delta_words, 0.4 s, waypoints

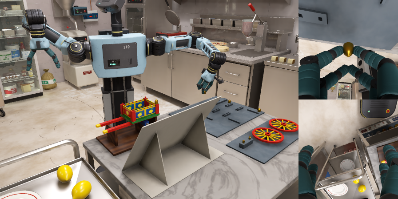R -508 280 1165, 0 100 0, 96 0 28, 112, tips 19 -66 131, 19 66 131, -19 66 131, -19 -66 131. L 306 505 1416, -29 92 28, -67 2 -74, 12, tips 18 14 130, 19 -14 131, -19 -5 128, -19 6 128. Base. Camera 645, -1 37 93, 100 2 0

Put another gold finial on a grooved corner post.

R right 0 L left 118 up 52 near 64 cw 5 close 12t500489495i500518492m500509495r500490495 B500500500
